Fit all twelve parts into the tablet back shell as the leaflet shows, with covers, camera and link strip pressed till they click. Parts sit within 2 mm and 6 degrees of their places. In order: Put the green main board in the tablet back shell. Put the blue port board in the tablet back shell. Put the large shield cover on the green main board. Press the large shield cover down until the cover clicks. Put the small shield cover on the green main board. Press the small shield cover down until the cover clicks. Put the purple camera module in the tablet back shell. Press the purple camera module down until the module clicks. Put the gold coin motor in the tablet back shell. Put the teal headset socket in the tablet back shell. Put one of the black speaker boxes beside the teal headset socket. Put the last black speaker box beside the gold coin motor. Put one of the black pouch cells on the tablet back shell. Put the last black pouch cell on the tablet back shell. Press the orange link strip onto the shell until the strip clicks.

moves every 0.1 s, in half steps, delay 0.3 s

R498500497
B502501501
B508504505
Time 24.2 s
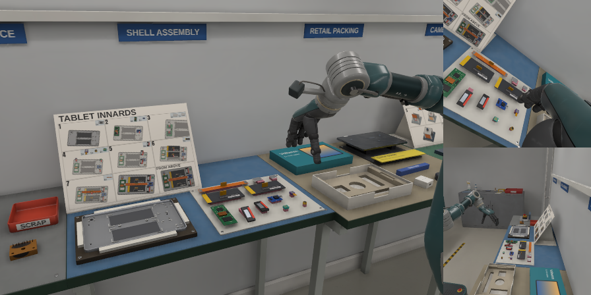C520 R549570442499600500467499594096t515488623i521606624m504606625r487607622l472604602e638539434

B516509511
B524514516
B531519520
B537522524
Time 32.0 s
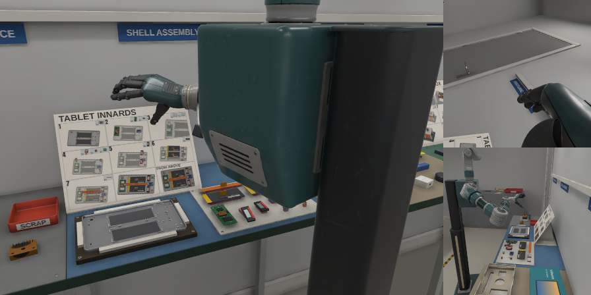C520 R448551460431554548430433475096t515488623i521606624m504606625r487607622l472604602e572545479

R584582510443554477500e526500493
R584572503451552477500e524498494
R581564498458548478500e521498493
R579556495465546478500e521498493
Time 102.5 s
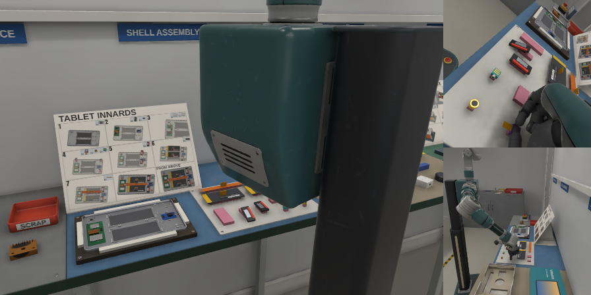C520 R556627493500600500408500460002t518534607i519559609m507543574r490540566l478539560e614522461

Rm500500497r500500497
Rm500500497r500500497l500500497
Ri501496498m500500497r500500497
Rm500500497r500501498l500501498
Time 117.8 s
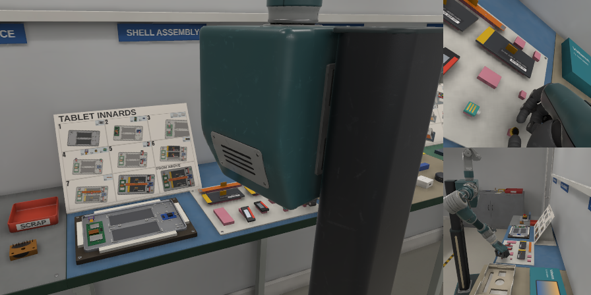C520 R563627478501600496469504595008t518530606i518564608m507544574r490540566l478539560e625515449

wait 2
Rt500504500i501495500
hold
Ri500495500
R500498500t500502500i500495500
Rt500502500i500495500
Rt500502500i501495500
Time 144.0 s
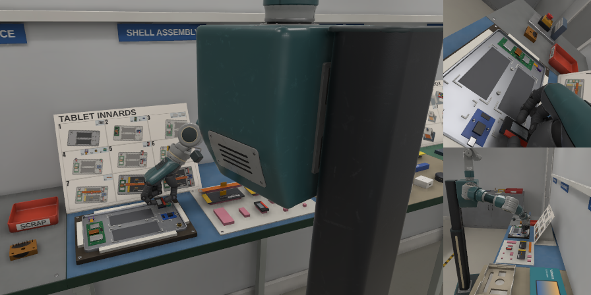C520 R455622468499600500408499461010t517529607i518563608m506545564r490542558l478542552e547532484

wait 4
R503498496
hold
hold
hold
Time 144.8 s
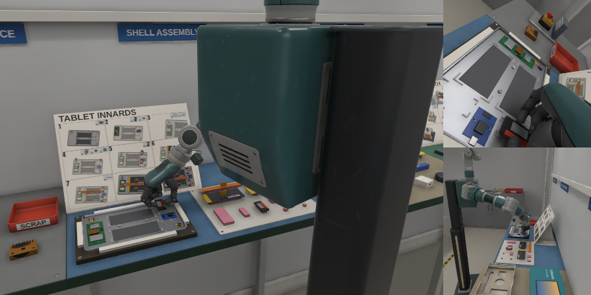C520 R455623468499600500408499461010t517529607i518563608m506545564r490542558l478542552e546532484

R499504498496500497500
R497506499494498497500
R498508497495498498500
R498508497497498499500
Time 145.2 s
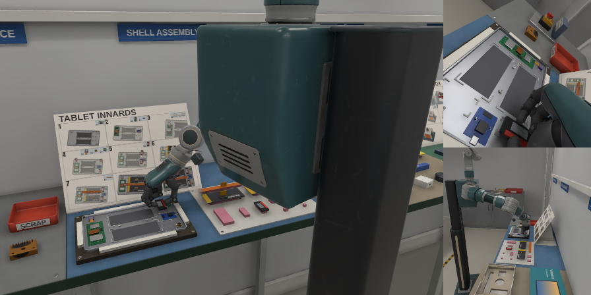C520 R455623468499600500408499461010t517529607i518563608m506545564r490542558l478542552e547532484

R500508496
R501506497500500500500
hold
hold
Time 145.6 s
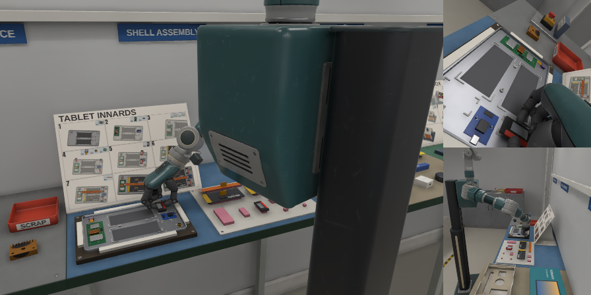C520 R455625468500600496408499460010t517529607i518563608m506545564r490542558l478542552e546536483

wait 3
R500502496t499501499i500497499
Rt500499500i500499500
Ri500501500
Rt500498500i500502500
Rt500497500i500503500
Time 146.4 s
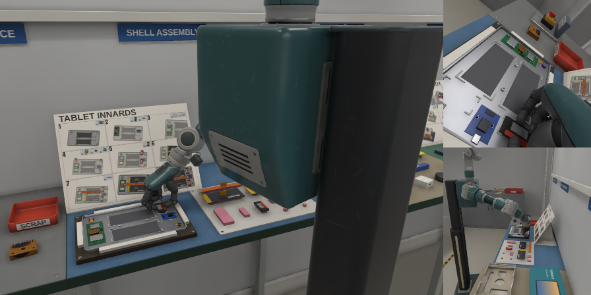C520 R455626468500600496408499460010t517529607i518563608m506545564r490542558l478542552e546537483

Rt500497500i500504500
Rt500497500
R499500498t500497500
hold
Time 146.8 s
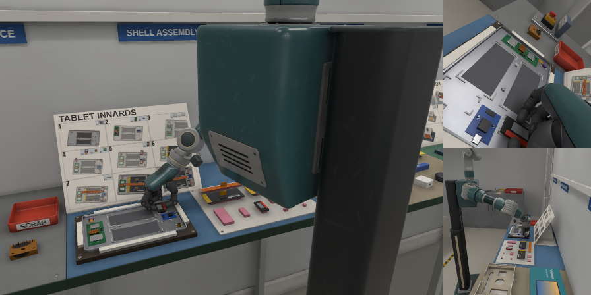C520 R455626468500600496408499460013t517527607i518565608m506545564r490542558l478542552e546537483

R501498497t499497501i499502500m500500502r500500501l500499501
R501490497t499498500m500499505r500499504l501498503
R503480498i500501499m500499507l500499502e505486504
R513470499t500502499r500500504l501498503e516476507
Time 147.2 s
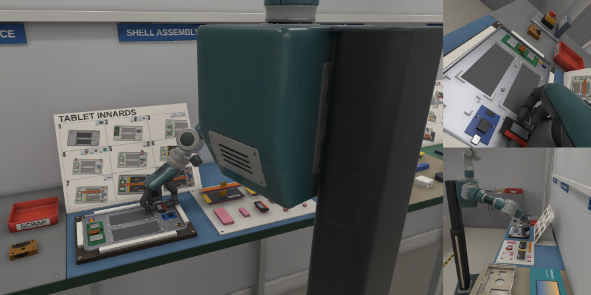C520 R455626468500600496408499460018t518523606i518568608m506545564r490542558l478542552e546537483

R530466500t500502500m500500504r500501503l501498503
R556474501t500502500m500500503r500500502
R579488502502500499500r500500502l500500502
R593496503e586484498
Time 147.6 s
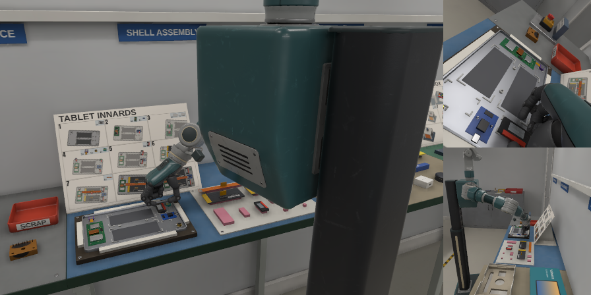C520 R457622468500600496408499460019t517523606i517570607m506544572r490541563l479539556e548534484

R599498504r500499502e592484492
R601500505502500499500l500501501
R603500504
R602498502502500499500
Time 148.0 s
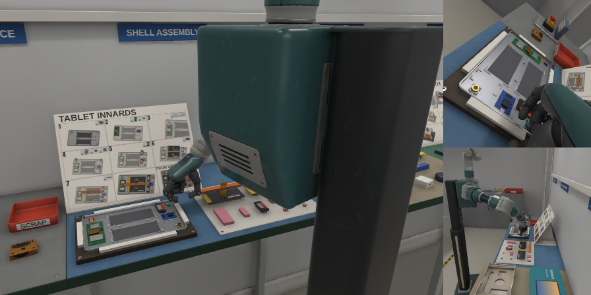C520 R475619469500600497408499460017t517524606i517570607m506544574r490541565l479538558e563529485

R602498502
R601500505503500501500
R601500505
R596500504502500499500e574484456
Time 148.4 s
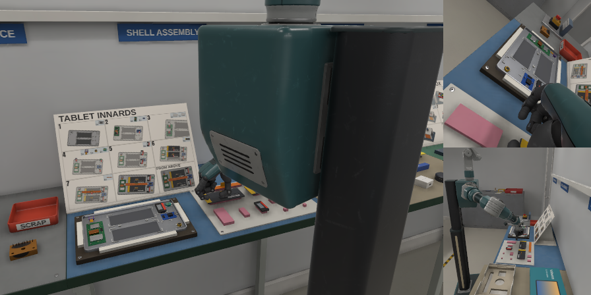C520 R497619471500600499408499460017t517524606i517570607m506544574r490540566l479539559e584527480

R586500502e560484460
R568502503502500499500
R553508500
R531512499
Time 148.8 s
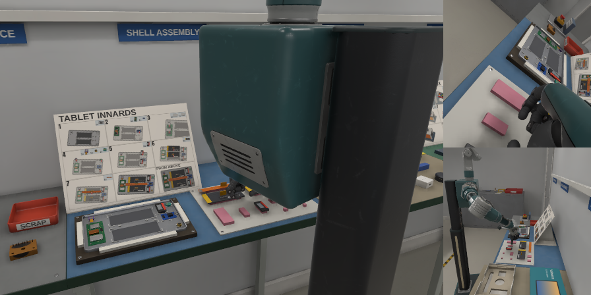C520 R519619473499600501408500461017t517524606i517570607m506544574r490540566l479539559e603525471

R513516499
R502510499
hold
hold
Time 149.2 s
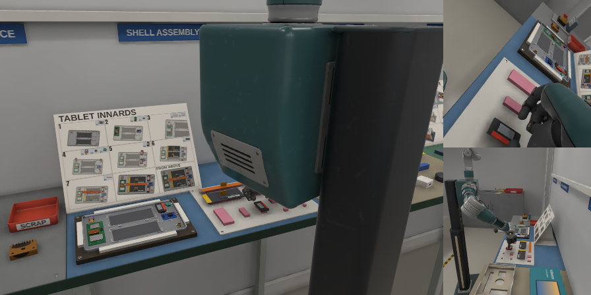C520 R528621473499600501408500461017t517524606i517570607m506544574r490540566l479539559e610523465

hold
hold
R501504497
R500510496
R500514496
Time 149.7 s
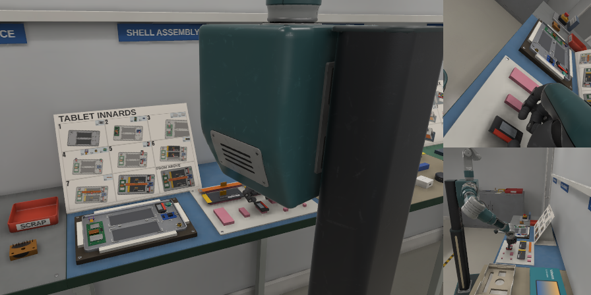C520 R529622473500600501408500460017t517524606i517570607m506544574r490540566l479539559e610523465

R498516497
R499514498
R498508497
R498502497
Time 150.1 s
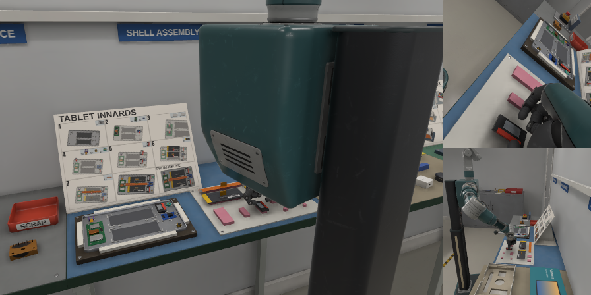C520 R529625473500600501408500460017t517524606i517570607m506544574r490540566l479539559e609524466

hold
R501500497
hold
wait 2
Rt501505500i500495500
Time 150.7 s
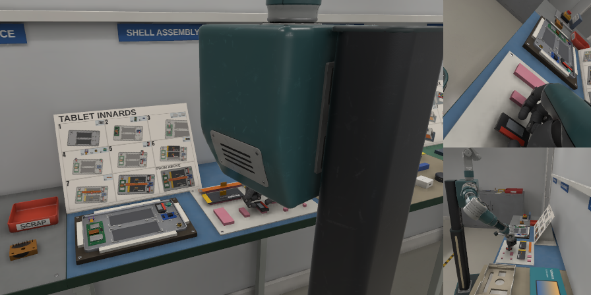C520 R529627473500600501408500460017t517524606i517570607m506544574r490540566l479539559e608525467

R498498497
Ri500495500
Rt500502500i500495500
Ri501495500
Rt499498499i500499499
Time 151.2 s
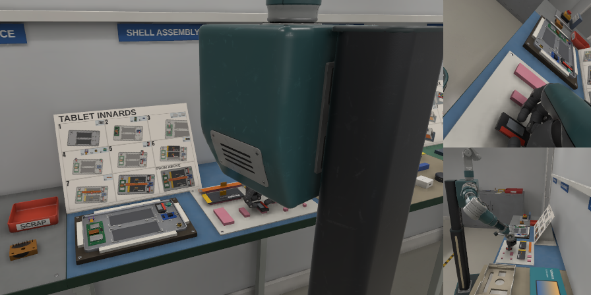C520 R529627473500600501408500461011t517528606i517565608m506544574r490540566l479539559e608525467

Rt500502498i501497498m500500497r500500498l500500498
Ri500498498r500500497
Rt501504499i501497499m500500497l501500497
Ri500496499m500500497r500500497
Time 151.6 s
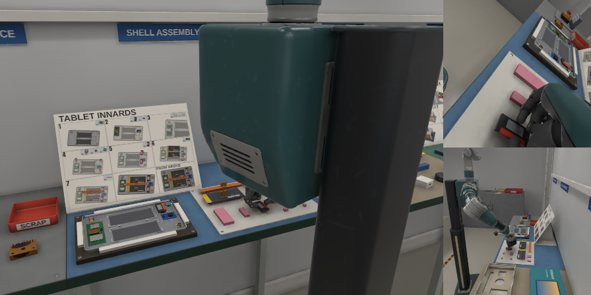C520 R528627473500600501408500460011t517528606i518563608m506544574r490540566l479539559e608525467

Rm500500497r500500497l501501498
Rm500500497r500500497l500500498
hold
R499494498i501495498m500500497r499501498l500500498
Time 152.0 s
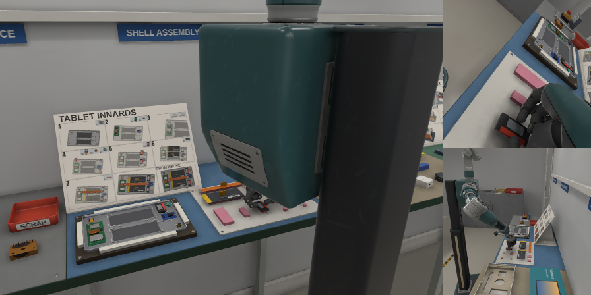C520 R529627473500600501408500461010t518529606i518564608m506544569r491540562l479539556e608525467

R499488498
R495476496
R489462492m500501499r500501498l500501499
R472462486
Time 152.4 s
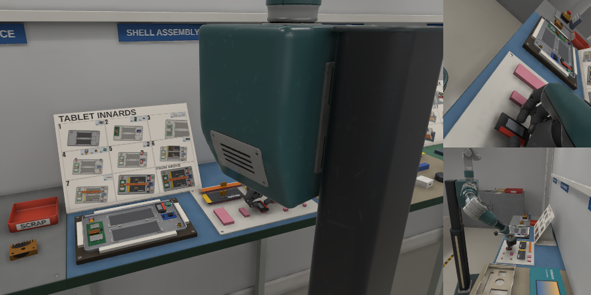C520 R529626473500600501408500460010t518529607i518564608m506544566r490540559l479540553e608525467

R447472475
R424486467e453506535
R409494464e434508546
R404498460e423510547
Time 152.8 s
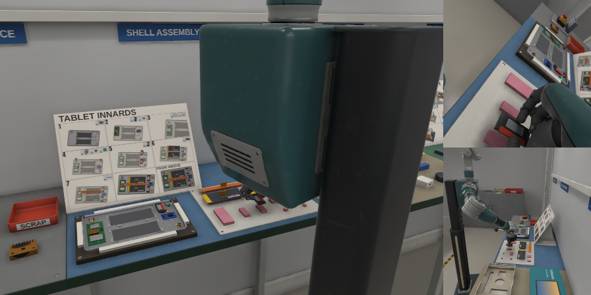C520 R524619471500600501408500461010t518529607i518564608m506545565r490541558l478541552e609523466

R404500455e421510544
R405498457e414514539
R403498458e409514535
R403498458
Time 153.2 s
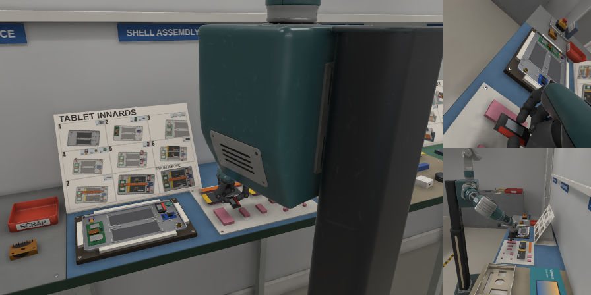C520 R505619464500600501408501460010t518529607i518564608m506545565r490541557l478541552e596525475

R403498458
R409500459
R415500463
R430506468499500503500
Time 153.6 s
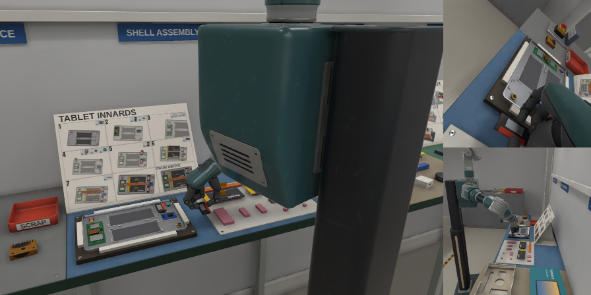C520 R484618455500600501408500460010t518529607i518564608m506545565r490541557l478541552e576528482

R447516475
R468522484
R486522492e480512497
R498516497
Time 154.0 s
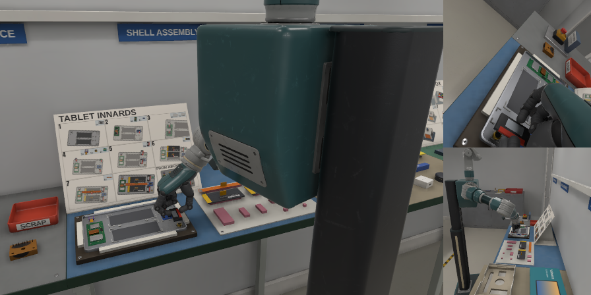C520 R467619448499600500408500460010t518529607i518564608m506545565r490541557l478541552e559534484

hold
hold
hold
hold
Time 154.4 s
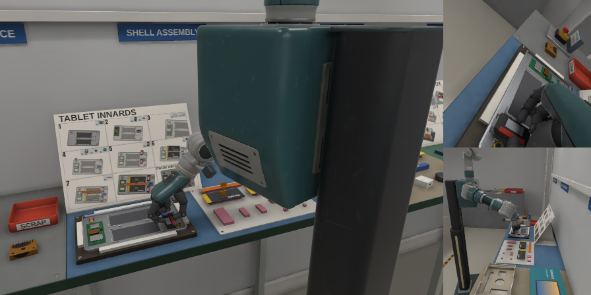C520 R464624447499600500408499460010t518529607i518564608m506545565r490541557l478541552e554538483

hold
R499502498496500497500
R497504499491500496500
R496504500491498496500
R497504499491498496500
R499506498492498498500e491496500
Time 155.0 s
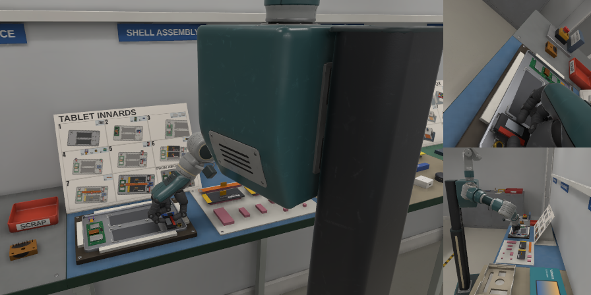C520 R464624447500600499408499460010t518529607i518564608m506545565r490541557l478541552e554537483

R499508498495500498500
R499508498
R500506496
hold
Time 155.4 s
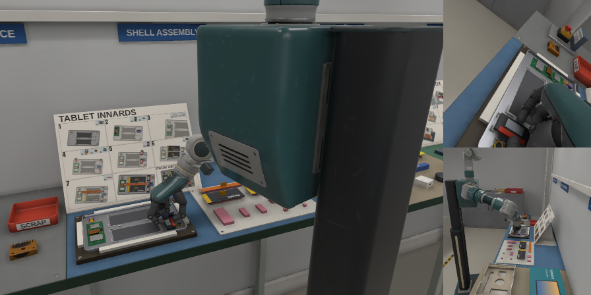C520 R464625447502600492409499459010t518529607i518564608m506545565r490541557l478541552e551536484

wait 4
Rt499501499i500498499
Rt500501500i500499500
Rt500499500i500501500
R501502497t500498500i500502500
Rt500497500i500503500
Rt500497500i500504500
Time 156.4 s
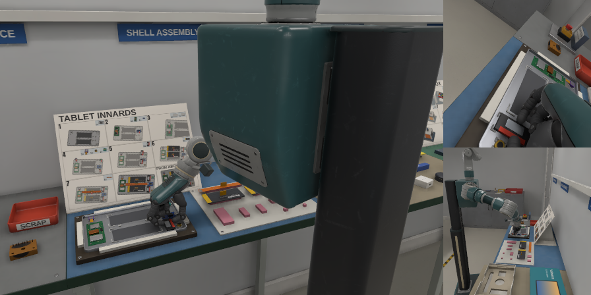C520 R464626447503600491409499460010t518529607i518564608m506545565r490541557l478541552e550536483

Rt500497500
Rt499498500
R501494497t499498500
R501484497
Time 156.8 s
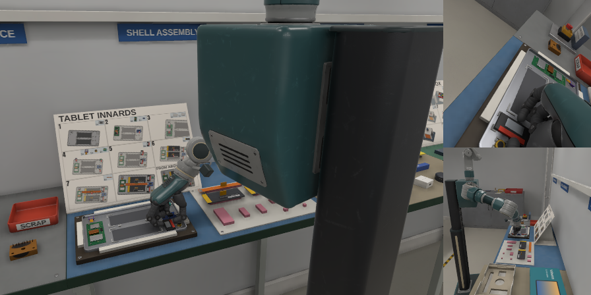C520 R464626447503600491409499460015t518526607i518567608m506545565r490541557l478541552e550537483

R498468497t500501500m500499503r500500502l500500502
R498454497i499500500m500499505r500500504l500499504
R498454497t500502500m500500506r500499503l500499503
R500464496m500500506r500500502
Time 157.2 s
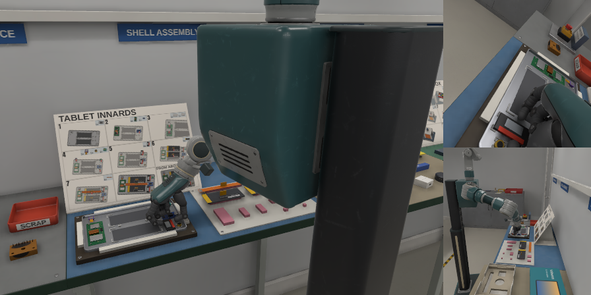C520 R464625447503600491409499460018t517523606i518568608m506545565r490541557l478541552e551536484

R501478497r500500502l500500502
Rr500500502
Rm500500501r500500502
Rr500500502l501500502
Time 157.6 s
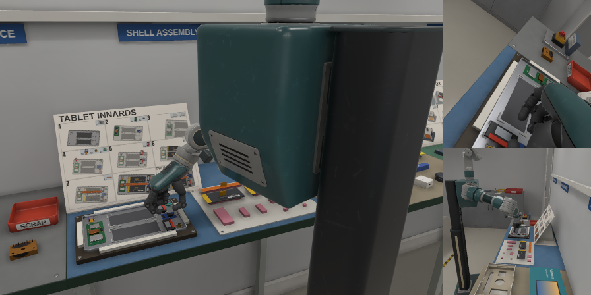C520 R464616447503600491408499460016t518525607i517568608m506544571r490541561l478540556e553531485

Rm500500501r500500502
R500500496
hold
Rt500498504i500504506m500500504
Rt500488514i500515515m499505523l500499500
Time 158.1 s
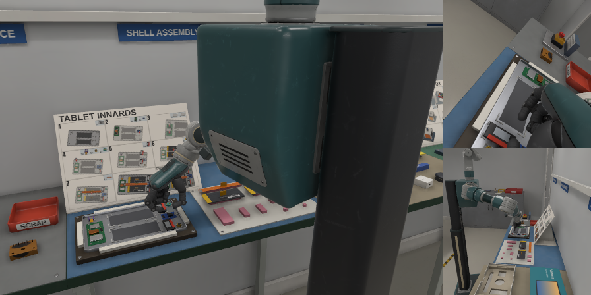C520 R464615447503600491408499460015t517526607i517568608m506544574r490541565l479540559e553531485

Rt500475517i504528516m498528544r500499501
Rt498471511i506529508m498551542l500500501
Rt499477503i505516501m501554524
Rt498488499i504507499m503532505
Rt499494499i502503500m502515500
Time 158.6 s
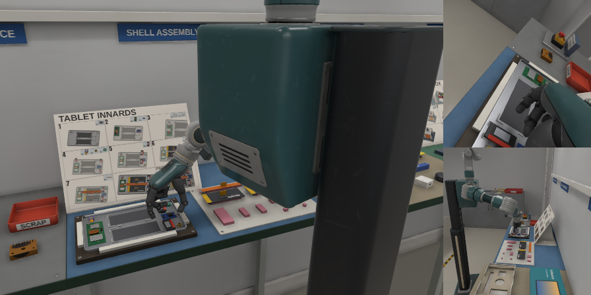C520 R464615447503600491409499460055t517507623i519593625m503559612r490540566l479539559e553531485

Rt499497499
Rt500503501m500498500
R502498499500502500500t500511501i500495501m500491500
R504498503500506500500t500515501i500490500m500488500
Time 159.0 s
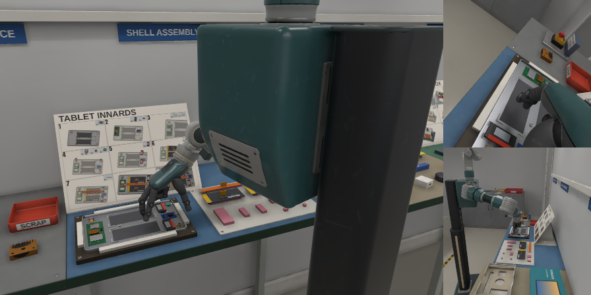C520 R464615447503600491409499460096t515489623i524605625m506605625r490540566l478540560e553531485

R509498509502512499500t500512500i500491500m500488500e510492501
R514500513502518499500t500510500i500494499m500488500e517490502
R521500518503524498500t500512500i500492499m500488500
R527500524503530498500t500513500i500490500m500488500
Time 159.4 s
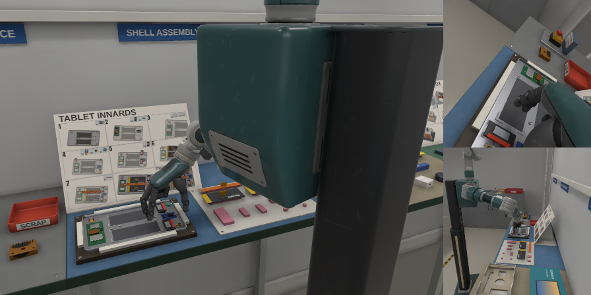C520 R464615448502600491407499463078t515502625i523595627m506595625r490540566l478540560e554531485

R529498527503536498500t500511500i500489500m500488500
R530498529503538498500t500509500i500488500m500488500
R529498532503538498500t500509500i500489500m500488500
R529500532503538498500t500510500i500488500m500488500
